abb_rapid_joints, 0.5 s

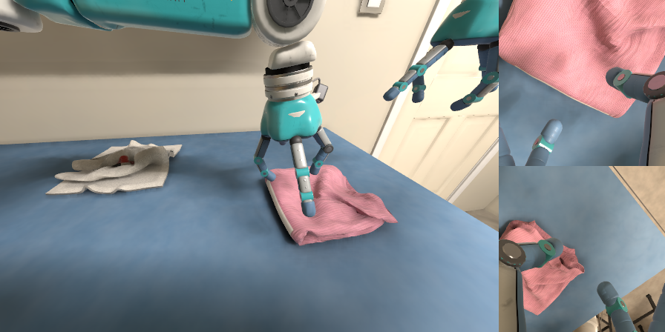R joints 96 68 -91 98 103 -81 -144, 484 -302 202, 1 -4 -100, -98 -20 0, 46, tips 0 -30 123, 96 0 108, 0 29 123, -97 0 108. L joints 84 19 -77 90 -99 75 0, 410 -58 94, 4 -18 -98, 4 -98 18, 58, tips 0 36 123, 96 0 108, 0 -36 123, -96 0 108. Torso joints 439. Base. Head 3 32. Camera 167 5 254, 85 4 -52, 5 -100 0
T_ROB_R: MoveAbsJ [96.3,68.0,-90.9,98.4,103.0,-81.1,-144.0], vmax, fine, tool0;
T_ROB_R: g_MoveTo 46.3;
T_ROB_R: Set_thumb [0.0,-30.2,123.0];
T_ROB_R: Set_index [96.4,0.0,108.2];
T_ROB_R: Set_middle [0.0,29.5,122.9];
T_ROB_R: Set_ring [-96.6,0.0,108.1];
T_ROB_L: MoveAbsJ [83.8,18.6,-77.4,89.7,-99.0,74.5,-0.1], vmax, fine, tool0;
T_ROB_L: g_MoveTo 57.9;
T_ROB_L: Set_thumb [0.0,35.6,123.1];
T_ROB_L: Set_index [96.0,0.0,108.5];
T_ROB_L: Set_middle [0.0,-35.7,122.9];
T_ROB_L: Set_ring [-96.4,0.0,108.1];
Set_torso [438.9];
Set_base [0.0,0.0,0.0];
Set_head [2.8,31.6];

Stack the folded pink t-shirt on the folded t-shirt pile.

T_ROB_R: MoveAbsJ [95.4,70.4,-89.9,100.1,104.6,-80.0,-144.9], vmax, fine, tool0;
T_ROB_R: Set_thumb [0.0,-30.6,122.7];
T_ROB_R: Set_index [96.5,0.0,108.2];
T_ROB_R: Set_middle [0.0,29.4,123.0];
T_ROB_R: Set_ring [-97.5,0.0,108.1];
T_ROB_L: MoveAbsJ [82.5,18.4,-78.1,88.3,-98.8,75.1,7.1], vmax, fine, tool0;
T_ROB_L: g_MoveTo 58.0;
T_ROB_L: Set_thumb [0.0,35.7,123.1];
T_ROB_L: Set_index [96.0,0.0,108.4];
T_ROB_L: Set_middle [0.0,-35.8,122.8];
Set_head [2.7,31.6];
